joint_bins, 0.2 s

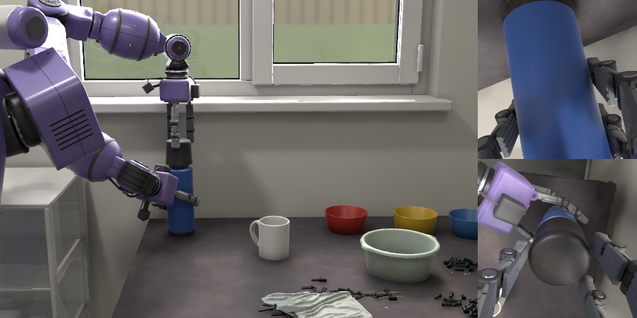R joints 154 13 120 102 64 75 -157, 541 -397 279, -1 0 -100, 99 -11 -1, 66. L joints 119 -2 -100 78 -162 70 -73, 550 -402 100, 78 -42 -47, 48 88 0, 73. Torso joints 348. Camera -1140 -530 602, 97 -2 -22, -2 -100 0

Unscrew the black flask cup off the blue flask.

128 128 128 128 128 128 128 112 128 128 128 128 128 128 128 111 128
